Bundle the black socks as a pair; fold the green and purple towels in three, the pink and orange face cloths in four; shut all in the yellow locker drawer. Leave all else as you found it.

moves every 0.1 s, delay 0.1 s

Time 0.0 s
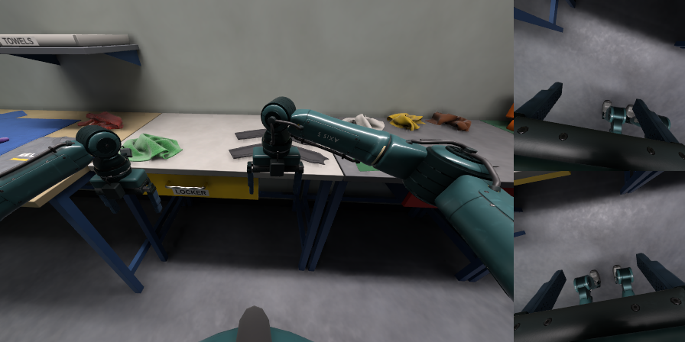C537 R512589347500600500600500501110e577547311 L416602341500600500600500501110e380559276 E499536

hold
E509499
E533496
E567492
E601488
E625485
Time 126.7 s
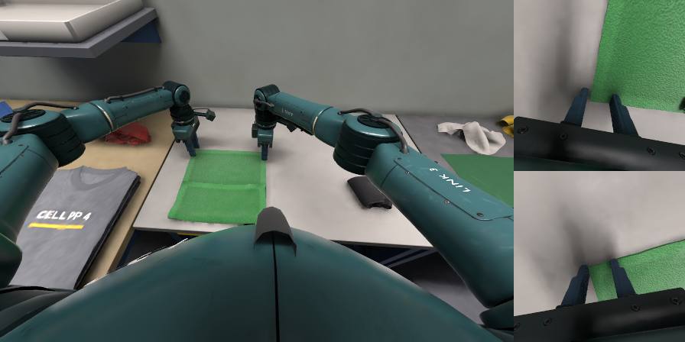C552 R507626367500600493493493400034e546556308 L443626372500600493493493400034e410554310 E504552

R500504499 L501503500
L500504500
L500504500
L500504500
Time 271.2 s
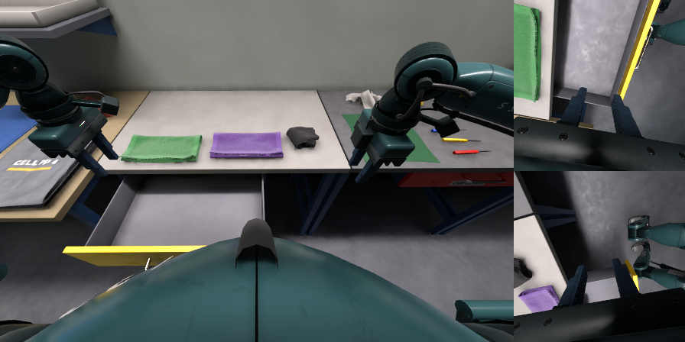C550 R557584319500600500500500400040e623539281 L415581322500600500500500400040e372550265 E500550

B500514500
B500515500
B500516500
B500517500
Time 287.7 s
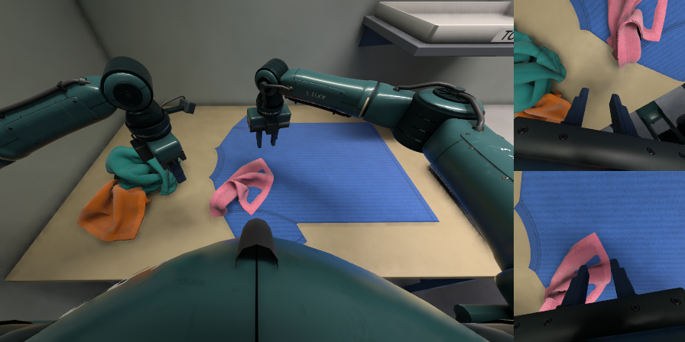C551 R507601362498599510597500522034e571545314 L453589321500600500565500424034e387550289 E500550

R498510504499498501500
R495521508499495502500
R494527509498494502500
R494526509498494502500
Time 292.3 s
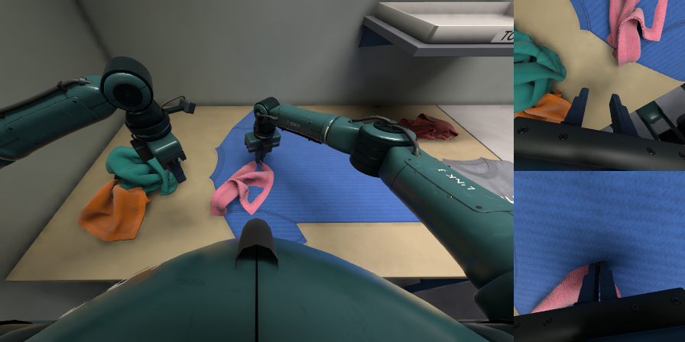C550 R502628370491599504592507538004e556558313 L453589321500600500565500424034e387550289 E500550

hold
R511491498499505498500 L508507498500499501500
R521479495498511497500 L516513496501497501500
R524472495498513497500 L522516495502496502500
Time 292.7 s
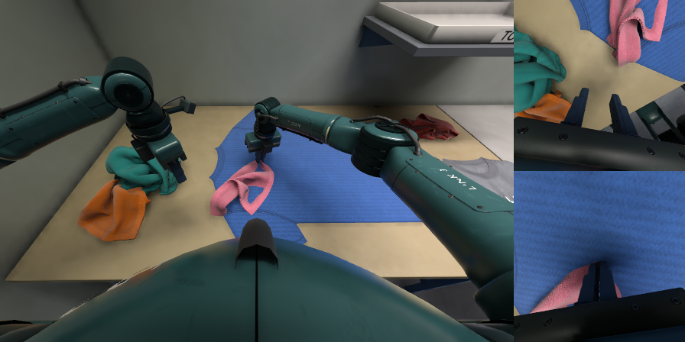C550 R504627369491600504593507536004e558558313 L454589321500600500566500425034e387551290 E500550

R522475493498513497500 L523515495502496502500
R520482493498512497500 L523516497501497501500
R521488492498511497500 L525516499501497501500
R520492491499509498500 L528516499501497501500
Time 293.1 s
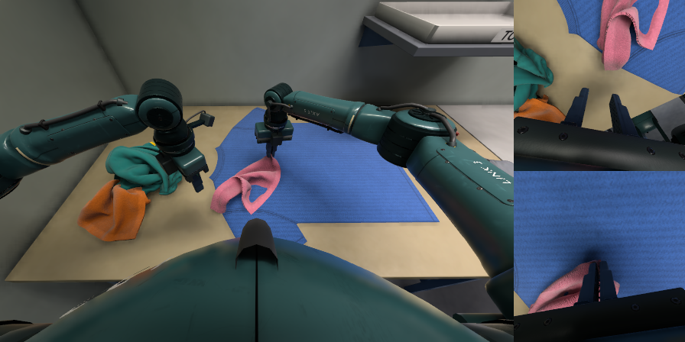C550 R513617367496600503598503518004e569552313 L463596319497600502569504428034e394555295 E500550

R519494491499509499500 L530515499501497501500
R519495490499509499500 L531515499501497500500
R517495490499509499500 L531515500501497500500
R515496491499509498500 L531516501501497500500
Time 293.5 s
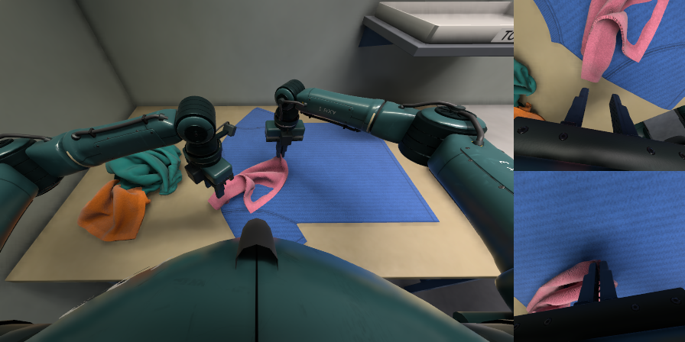C550 R521614363498600501600502505004e577551312 L475602319496600504572505431034e404559301 E500550

R513497492498509498500 L530517501500497501500
R511499493499508499500 L527519502500498501500
R508500495499507500500 L525522502501498500500
R505500496499506500500 L522524503
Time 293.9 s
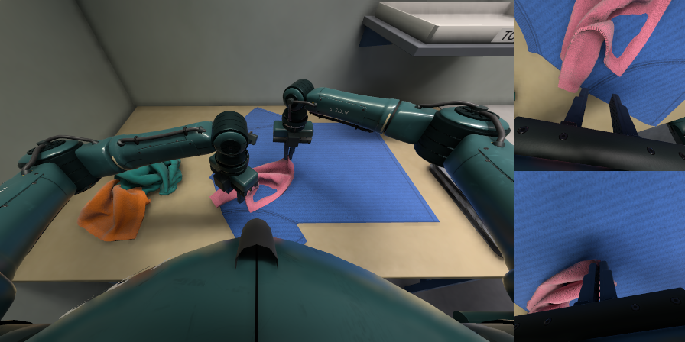C550 R527613359501600500600499493004e583550310 L487610319494600504575507434034e417564306 E500550

R502500497500505500500 L519524503
R501500498500503500500 L511516502
hold
L500500500
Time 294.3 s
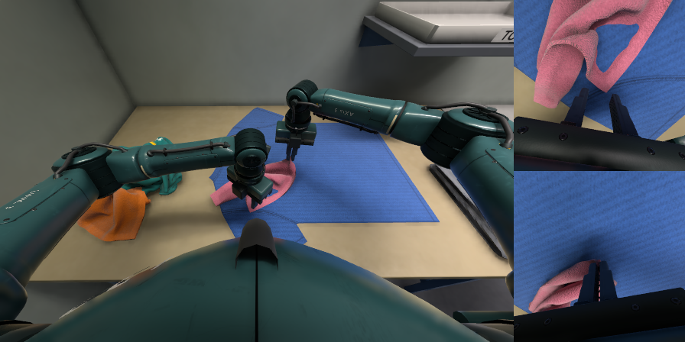C550 R528613358500600500599500487004e585550309 L495619320495600504576507435034e423568306 E500550

L500500500
hold
L500500501500502500500
L502501502500508500500
L504502502500513500500
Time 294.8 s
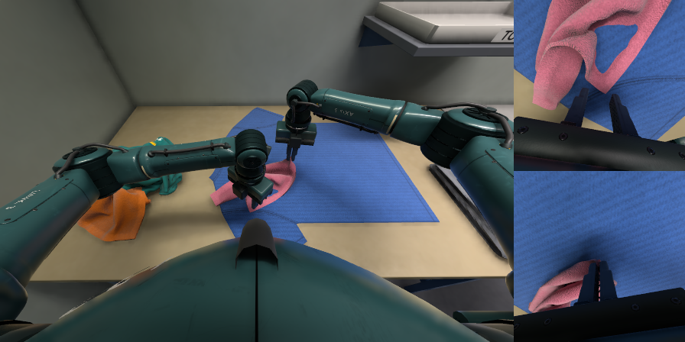C550 R528613358500600499599499486004e585550309 L495619320495600505574507433034e424568306 E500550

L504503502500515500500e502494503
L503503502500515500500
L503505502500516500500
L503506501500515500500
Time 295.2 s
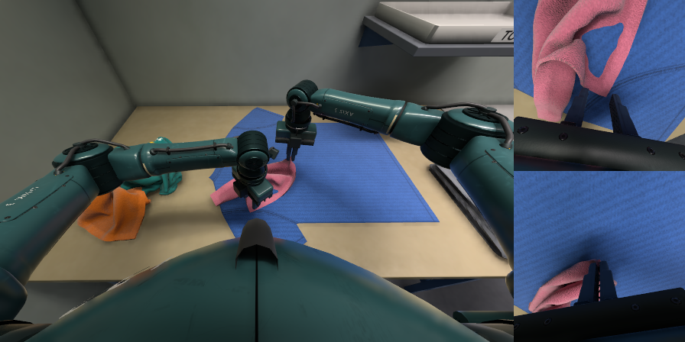C550 R528613358500600499599499486004e585550309 L496620321496600506558507419034e424566307 E500550

L501507501500514500500
L500509501500512500500
L500513500500509500500
L501514500500507500500
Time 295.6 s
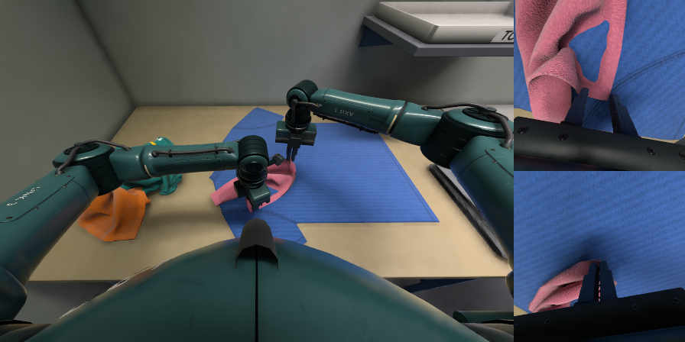C550 R528613358500600499599499486004e585550309 L497624322497600506542507409034e424567307 E500550

L500509500
hold
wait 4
L501500499
hold
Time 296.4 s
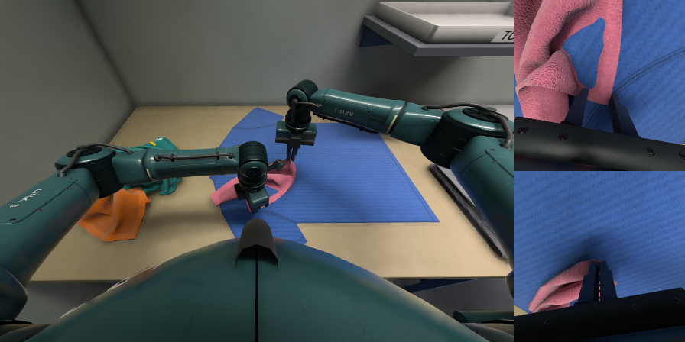C550 R528613358500600499599499486004e585550309 L497627322497600506538507408034e424568307 E500550

hold
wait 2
L500502500
L500503500
L500503500
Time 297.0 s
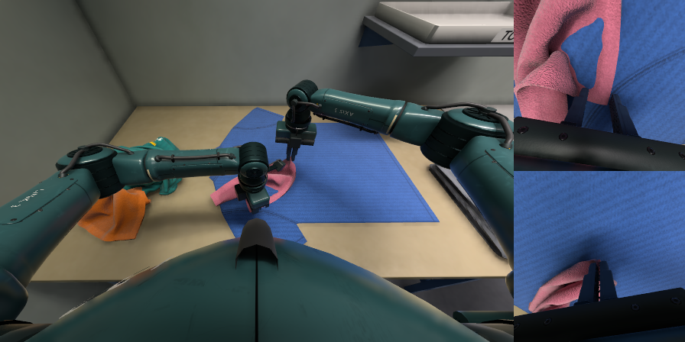C550 R528613358500600499599499486004e585550309 L497627321497600506538507408034e424568307 E500550

L500503501
L499503501
L499503500
L500503500
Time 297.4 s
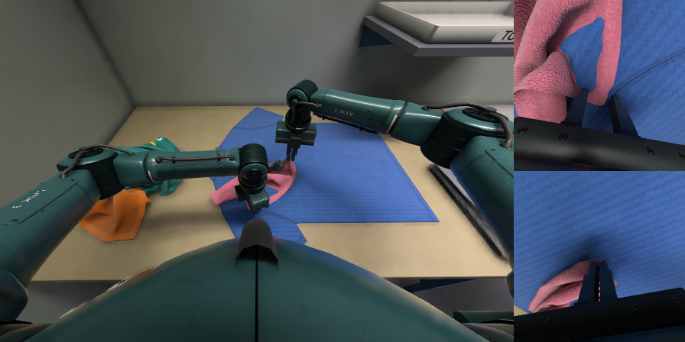C550 R528613358500600499599499486004e585550309 L497628321497600506538507408034e424569306 E500550

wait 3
L500502500
hold
hold
L499502500499500500490
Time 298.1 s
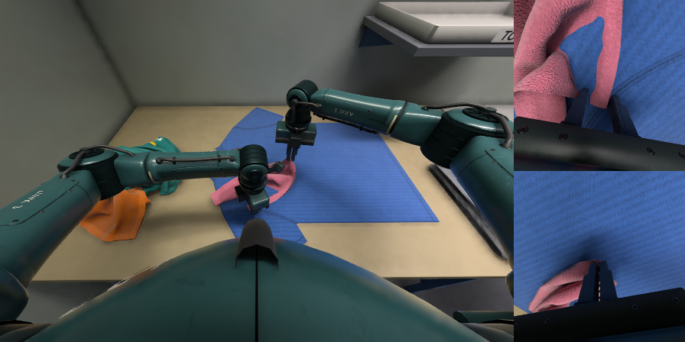C550 R528613358500600499599499486004e585550310 L497629322497600507538507408034e425569306 E500550

L499502500499500500490
L500502500500500500490
L500503499
hold
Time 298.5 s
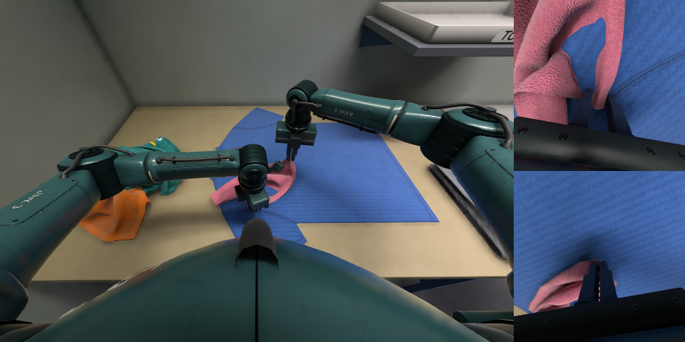C550 R528613358500600499599499486004e585550309 L497629322497600507538507408020e425569306 E500550

hold
L500503499499500500490
L500503499499500500490
L500503499499500500494
